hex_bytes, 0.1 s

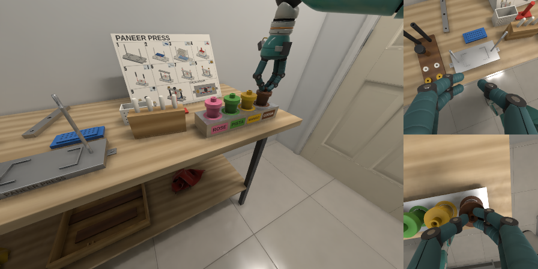R 222 142 480, 0 100 3, 95 -1 32, 6, tips 0 -12 144, 12 12 146, -12 11 145. L -374 21 89, -3 91 40, 100 1 7, 24, tips 0 21 145, 12 -20 147, -12 -20 146. Base. Head -27 36. Camera 255, 0 59 81, 100 0 0

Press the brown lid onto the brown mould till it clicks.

7FF800812800800800FFF800800800800800800800800800800800800800800800CF7800800800800800800800800800800800800800800
